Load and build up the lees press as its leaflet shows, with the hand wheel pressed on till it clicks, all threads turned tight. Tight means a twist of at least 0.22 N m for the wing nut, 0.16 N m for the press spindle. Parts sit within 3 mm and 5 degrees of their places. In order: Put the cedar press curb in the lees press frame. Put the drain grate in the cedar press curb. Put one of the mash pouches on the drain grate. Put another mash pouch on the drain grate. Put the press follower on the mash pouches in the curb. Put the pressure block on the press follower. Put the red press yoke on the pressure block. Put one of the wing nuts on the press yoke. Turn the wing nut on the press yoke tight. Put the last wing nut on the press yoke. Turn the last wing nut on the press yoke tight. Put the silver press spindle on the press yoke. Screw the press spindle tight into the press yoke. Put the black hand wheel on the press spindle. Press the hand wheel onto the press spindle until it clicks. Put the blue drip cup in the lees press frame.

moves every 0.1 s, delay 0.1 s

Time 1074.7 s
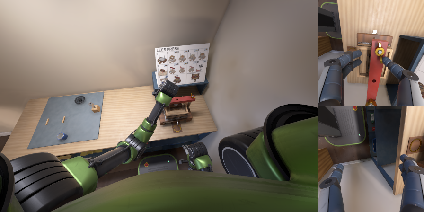C561 R548708262496597524485475596126t500425646i512574647m488574647e570629184 L509666349499600500485500599047t500535646i512470647m488470647e468648268 E491560

L494500476
L485500481t500496499
L479500487t500495499
L475500497t500494499
L476499506t500497499
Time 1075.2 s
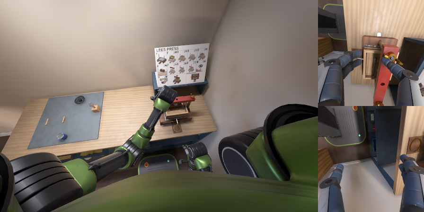C561 R548708262496597524485475596126t500425646i512574647m488574647e570629184 L505666341500600500485500599045t500532646i512470647m488470647e464651262 E491560

L480500514
L487500520t500501500
L497500523
L507500522t500504501
L516500516
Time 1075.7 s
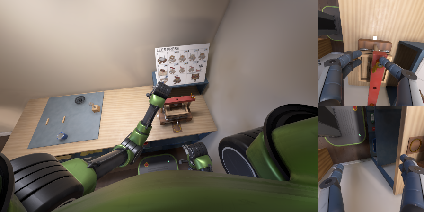C561 R549708262496597524485475596126t500425646i512574647m488574647e570629185 L500666348500600500485500599040t500528645i512470647m488470647e463651265 E491560

L521500509t500504501
L522500499t500504501
L521500490
L515500482
L507500477t500499500
